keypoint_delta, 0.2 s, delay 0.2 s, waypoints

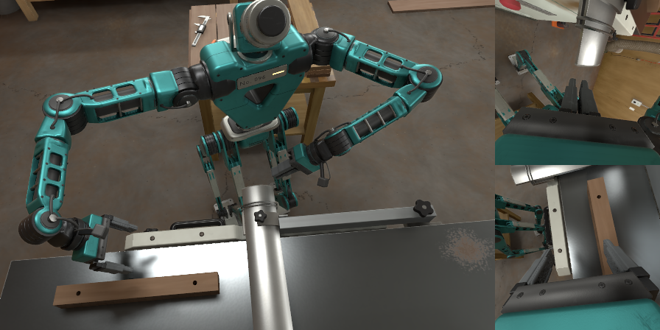R -304 797 267, 57 82 5, 8 0 -100, 94. L 78 878 528, -76 64 -7, -64 -77 -5, 9. Camera 1769, -1 84 54, 100 1 0

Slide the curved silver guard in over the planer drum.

R501500501498500499499500500 L551448509463455501536545506
